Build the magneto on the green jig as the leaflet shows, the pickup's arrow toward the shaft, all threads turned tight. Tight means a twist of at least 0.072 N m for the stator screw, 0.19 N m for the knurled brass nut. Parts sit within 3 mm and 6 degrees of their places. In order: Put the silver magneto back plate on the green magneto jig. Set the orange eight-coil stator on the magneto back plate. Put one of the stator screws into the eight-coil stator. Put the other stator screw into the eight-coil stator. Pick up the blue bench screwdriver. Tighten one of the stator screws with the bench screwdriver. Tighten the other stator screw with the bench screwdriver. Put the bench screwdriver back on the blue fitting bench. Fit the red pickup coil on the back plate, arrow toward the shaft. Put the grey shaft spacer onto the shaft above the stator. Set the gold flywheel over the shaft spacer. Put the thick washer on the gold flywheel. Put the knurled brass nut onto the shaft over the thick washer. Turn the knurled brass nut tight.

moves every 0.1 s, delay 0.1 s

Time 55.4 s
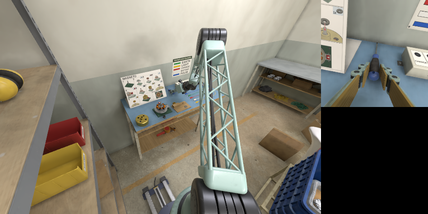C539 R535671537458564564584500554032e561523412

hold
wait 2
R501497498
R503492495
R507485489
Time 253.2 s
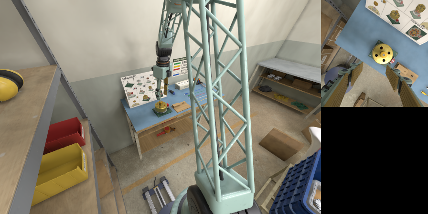C539 R504618444499600501557500582079e523459356

R502493494
hold
hold
hold
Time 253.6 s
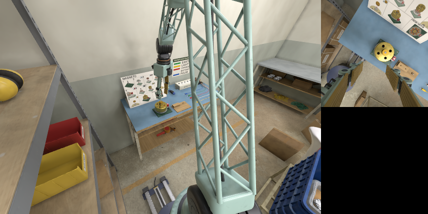C539 R505617443500600499557501582079e523458354

hold
hold
hold
hold
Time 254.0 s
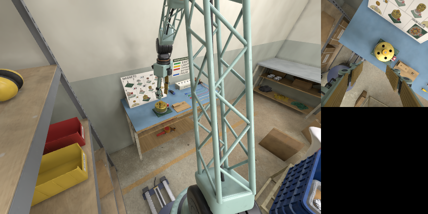C539 R505617443500600499557501582079e523458354

hold
hold
hold
hold
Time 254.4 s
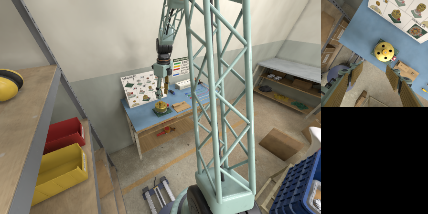C539 R505617443500600499557501582079e523458354

done
